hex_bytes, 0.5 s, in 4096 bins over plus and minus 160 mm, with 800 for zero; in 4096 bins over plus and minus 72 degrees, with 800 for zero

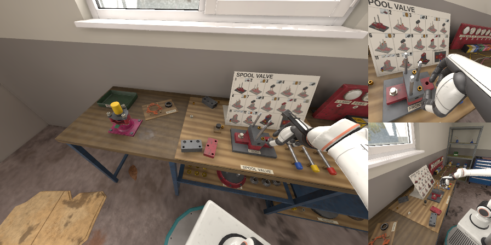R 410 471 340, -22 93 28, 77 -1 63, 12, tips 24 43 154, 25 90 157, 8 61 105, -14 57 94, -31 56 84. Base. Camera 607, 0 73 69, 100 0 0

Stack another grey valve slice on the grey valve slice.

80080080080080080013A7F354991D822AA890F7E0BD7B9D7C5B73C027AAAB2B5C800800800
